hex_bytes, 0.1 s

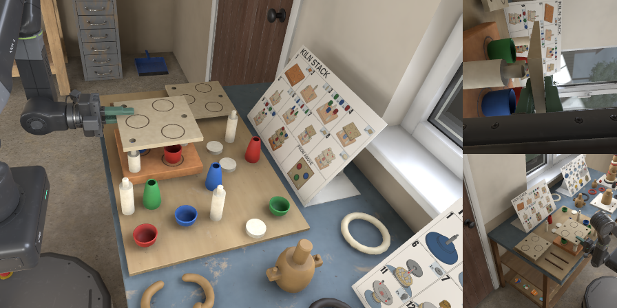R -201 591 786, 98 -1 20, -1 -100 1, 12. Base. Camera 724, 8 66 75, 99 -13 0

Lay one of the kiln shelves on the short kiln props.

8007E47FF800800800FFF800800800
